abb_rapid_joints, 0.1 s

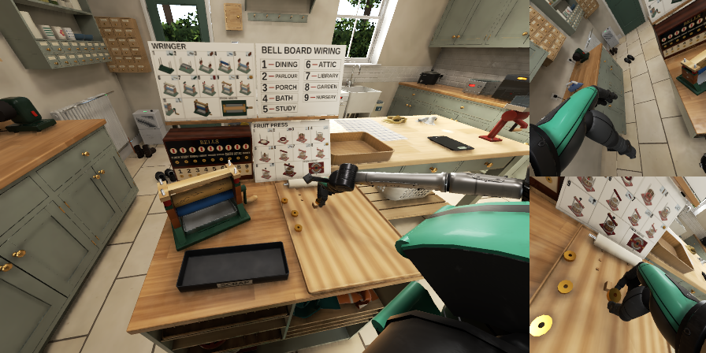R joints 79 93 -103 110 -138 49 -105, 420 -489 86, 1 0 -100, 83 -55 1, 13, tips 16 27 124, 16 64 125, 7 45 63, -10 43 56, -22 42 51. L joints 7 120 24 105 113 -74 26, 419 338 505, 0 0 -100, -100 0 0, 96, tips 15 12 123, 21 -106 124, 4 -106 125, -13 -107 122, -28 -104 102. Torso joints 360. Base. Head -29 35. Camera 89 -43 573, 70 -40 -59, -49 -87 1
T_ROB_R: MoveAbsJ [79.3,92.9,-102.5,110.4,-138.1,48.9,-105.0], vmax, fine, tool0;
T_ROB_R: g_MoveTo 12.6;
T_ROB_R: Set_thumb [15.9,26.9,124.4];
T_ROB_R: Set_index [15.5,64.4,125.5];
T_ROB_R: Set_middle [6.7,44.6,63.1];
T_ROB_R: Set_ring [-10.0,43.0,55.9];
T_ROB_R: Set_little [-21.9,42.2,50.8];
T_ROB_L: MoveAbsJ [7.2,120.2,24.5,104.6,112.9,-74.3,25.8], vmax, fine, tool0;
T_ROB_L: g_MoveTo 96.0;
T_ROB_L: Set_thumb [15.0,12.0,123.1];
T_ROB_L: Set_index [21.1,-105.6,124.2];
T_ROB_L: Set_middle [4.0,-106.2,125.3];
T_ROB_L: Set_ring [-12.5,-106.9,121.5];
T_ROB_L: Set_little [-28.1,-104.4,102.2];
Set_torso [360.1];
Set_base [0.0,0.0,0.0];
Set_head [-29.3,34.9];

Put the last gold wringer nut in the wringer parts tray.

T_ROB_R: MoveAbsJ [76.0,94.3,-104.9,108.2,-142.0,43.2,-101.9], vmax, fine, tool0;
T_ROB_R: g_MoveTo 0.0;
T_ROB_R: Set_thumb [16.7,40.0,121.3];
T_ROB_R: Set_index [17.4,51.1,121.7];
T_ROB_R: Set_ring [-10.1,43.3,55.8];
T_ROB_R: Set_little [-21.1,41.4,51.4];
T_ROB_L: MoveAbsJ [7.1,120.2,24.5,104.5,112.9,-74.3,25.8], vmax, fine, tool0;
Set_base [-0.2,0.1,0.0];
